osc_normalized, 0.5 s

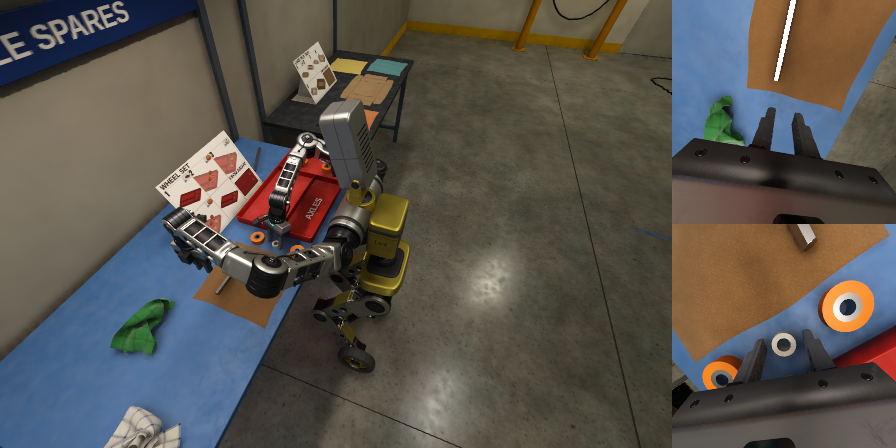R 352 118 20, 9 23 -97, 93 -36 0, 51. L 419 405 203, 0 0 -100, -100 0 0, 25. Base. Camera -159 777 1005, 24 -63 -74, -94 -35 0

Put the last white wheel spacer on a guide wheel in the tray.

[0.000, 0.000, -0.003, 0.000, 0.000, 0.000, 0.18, 0.000, 0.000, 0.000, 0.000, 0.000, 0.000, 0.55, 0.000, 0.000, 0.000]
